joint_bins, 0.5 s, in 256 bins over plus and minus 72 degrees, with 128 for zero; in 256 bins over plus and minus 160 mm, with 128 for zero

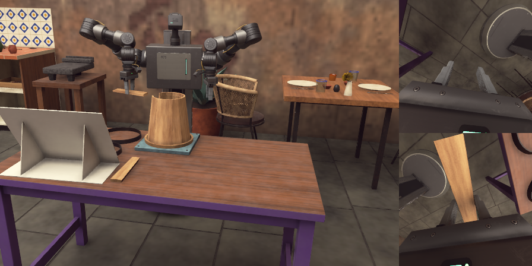R joints 128 35 -111 132 -71 24 -60, 405 -226 906, 0 0 -100, 91 -42 0, 39. L joints 127 35 -113 134 -69 21 -70, 401 231 886, 0 0 -100, -97 -25 0, 54. Torso joints 563. Base. Camera 2476 249 1380, -94 -3 -33, -4 100 2

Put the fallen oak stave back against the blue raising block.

127 128 128 128 128 127 129 68 127 128 128 128 128 127 128 126 151 128 128 128
